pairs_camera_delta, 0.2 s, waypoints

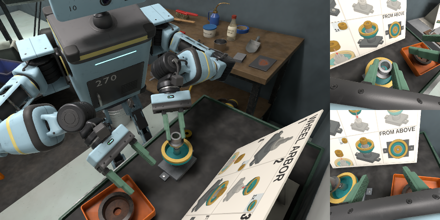R -61 158 521, 73 68 2, -53 59 -61, 80. L 30 72 599, 13 97 -21, -99 13 -3, 29. Camera 586, -6 -74 -67

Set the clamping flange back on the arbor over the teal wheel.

R: position x=+0 y=+0 z=+0 | L: position x=+2 y=+17 z=+10 rotation rx=+0.0 ry=-0.2 rz=-0.1 grip=-12
